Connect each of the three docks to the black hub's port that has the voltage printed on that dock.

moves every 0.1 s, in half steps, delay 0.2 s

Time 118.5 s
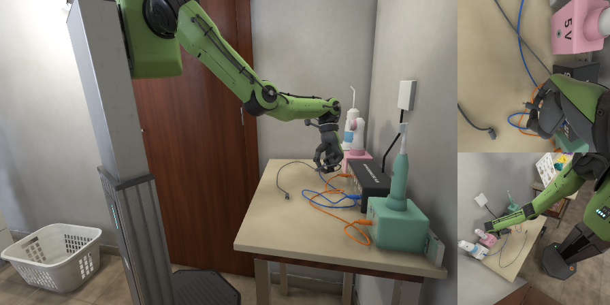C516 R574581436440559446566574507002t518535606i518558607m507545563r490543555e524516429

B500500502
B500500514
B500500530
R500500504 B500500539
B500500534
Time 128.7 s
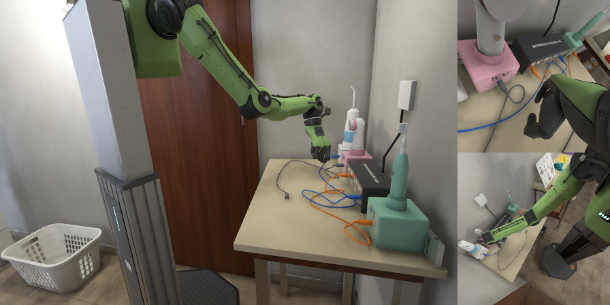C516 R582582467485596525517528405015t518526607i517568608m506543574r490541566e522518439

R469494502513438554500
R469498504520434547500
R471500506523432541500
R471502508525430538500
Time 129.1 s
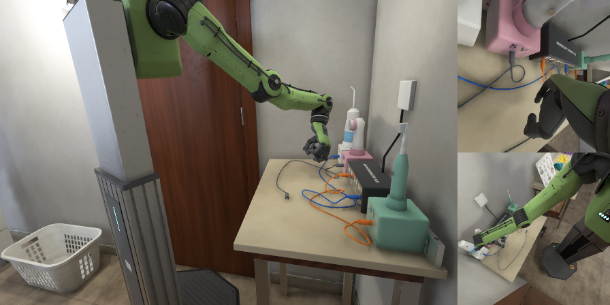C516 R574580468438578509539540417015t518526607i517568608m506543574r490541566e532506451

R471504508527428538500
R471506508528428536500
R471506508526430534500
R473506509524436529500
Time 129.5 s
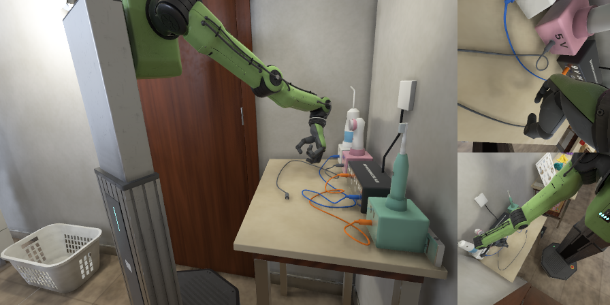C516 R566579468419556482557568454015t518526607i517568608m506543574r490541566e533503455

R477506509521446525500
R481506506514462520500
R483506504508478513500
R492502503503490506500
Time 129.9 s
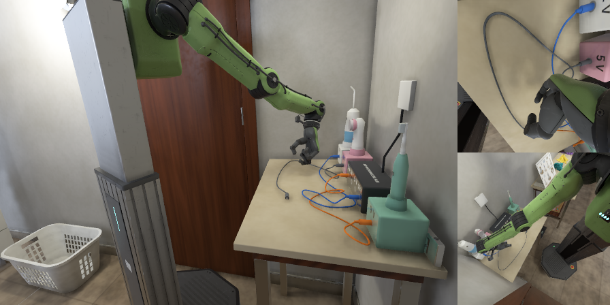C516 R561580469424544453552585494015t518526607i517568608m506543574r490541566e530505457

hold
R500500500500500500500
hold
hold
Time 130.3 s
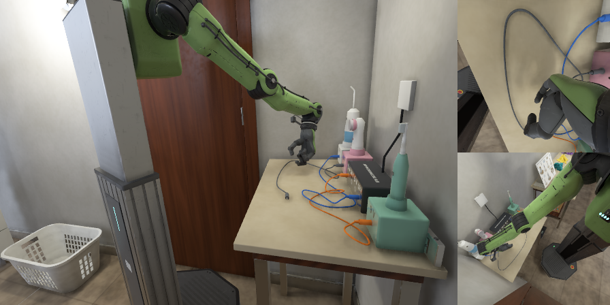C516 R559580469426541446547588503015t518526607i517568608m506543574r490541566e529505458

hold
B500500496
B500500484
B500500467
R500500496 B500500451
B500500440
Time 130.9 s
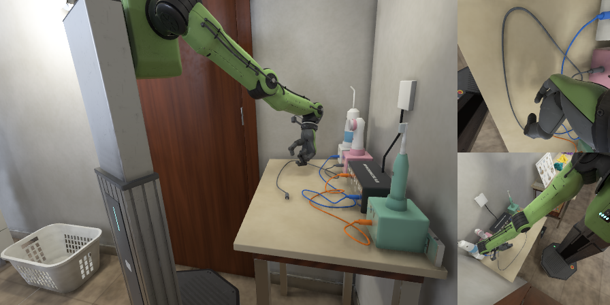C516 R559580467425541448547588502015t518526607i517568608m506543574r490541566e529505456

B500500434
R500500500 B500500433
B500500437
B500500445
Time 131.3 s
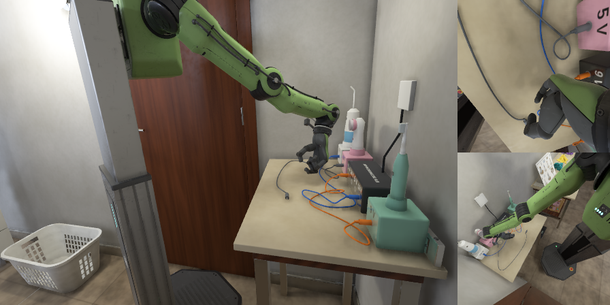C516 R561581444417541461547588494015t518526607i517568608m506543574r490541566e530506439

B500500458
B500500473
hold
R499498504
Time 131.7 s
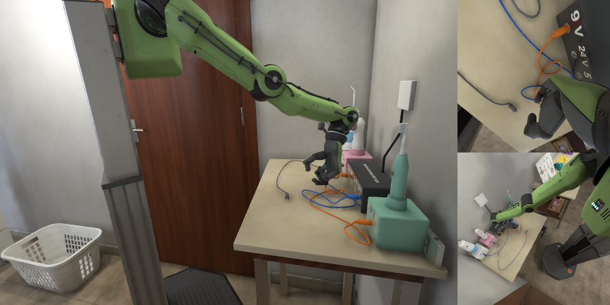C516 R559581420412541477545588486015t518526607i517568608m506543574r490541566e527505421

hold
hold
hold
R500500500
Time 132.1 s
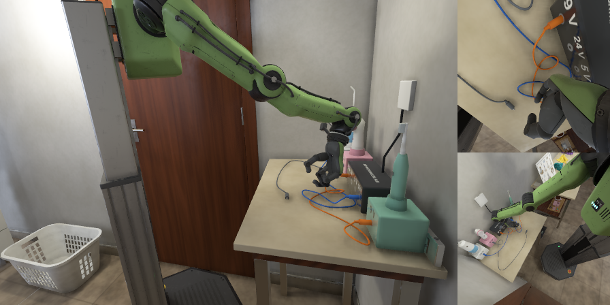C516 R559580420412541477545588485015t518526607i517568608m506543574r490541566e527505420

R497498503505492503500
R494498508510482506500
R492498510517470510500
R491496513522458515500
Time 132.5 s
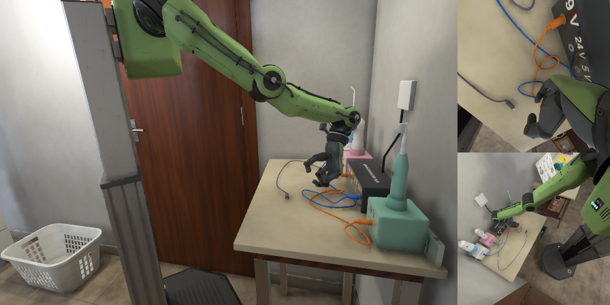C516 R558580420412541476544589487015t518526607i517568608m506543574r490541566e527506421

R489496515530446519500
R485498516534436522500
R485498516537432524500
R485498516537432526500
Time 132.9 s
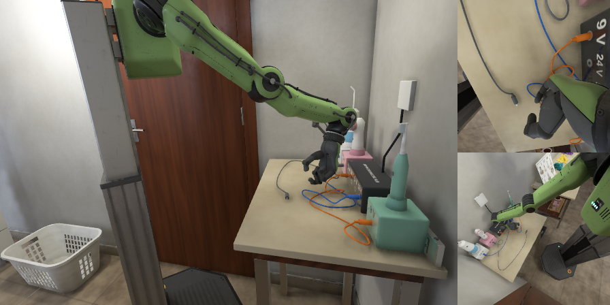C516 R556580422418537456534593515015t518526607i517568608m506543574r490541566e526506423

R487498516538434528500
R487498514538434530500
R485500514539434532500
R483502515539434533500
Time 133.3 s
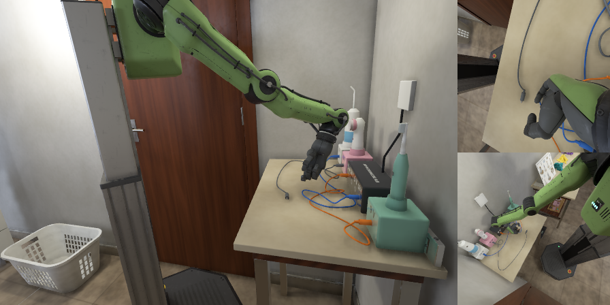C516 R554579424444541428494585553015t518526607i517568608m506543574r490541566e524507428

R485500514539436533500
R485500514541438533500
R484502512542440535500
R484504512542440537500
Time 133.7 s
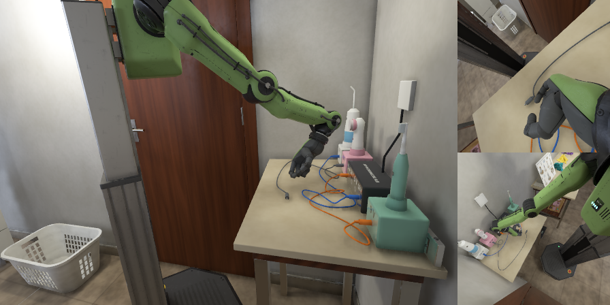C516 R552580427467552421453564561015t518526607i517568608m506543574r490541566e523508431

R484506512544442536500
R484506510546442536500
R484508510549444537500
R484512510548446535500
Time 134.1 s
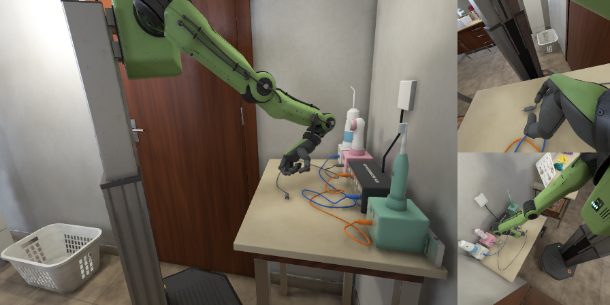C516 R550582430486570430415528545015t518526607i517568608m506543574r490541566e522508434

R486514510545454530500
R486518510537462524500
R489520507526474512500
R493522506517486502500
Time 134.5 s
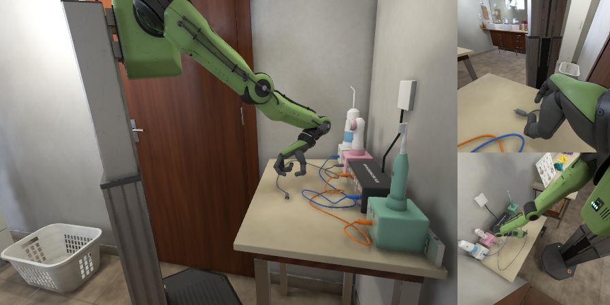C516 R546585433489588453401494511015t518526607i517568608m506543574r490541566e521509435

R497514503508494498500
R500504500
hold
hold
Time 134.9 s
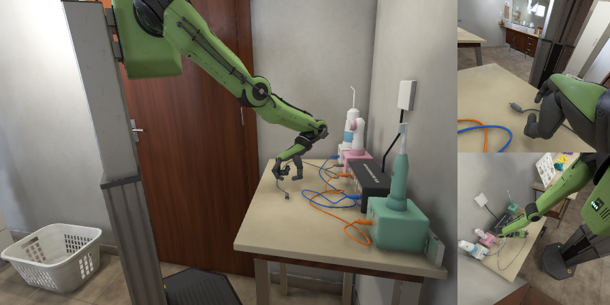C516 R545589435490593464401489497015t518526607i517568608m506543574r490541566e518511435

R497506488498502500500
R492512475496502501500
R487522466496502499500
R486530462497502497500
